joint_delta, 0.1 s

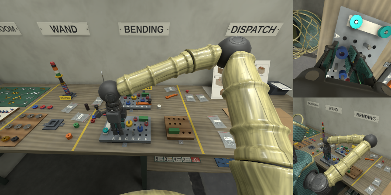R joints 115 23 75 124 -73 -74 16, 511 73 854, 1 0 -100, 98 -18 0, 30. Torso joints 461. Base. Head -9 37. Camera 136 -13 1324, 79 -12 -60, -15 -99 0

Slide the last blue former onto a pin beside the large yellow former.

R498499496501495504502491 B500500500
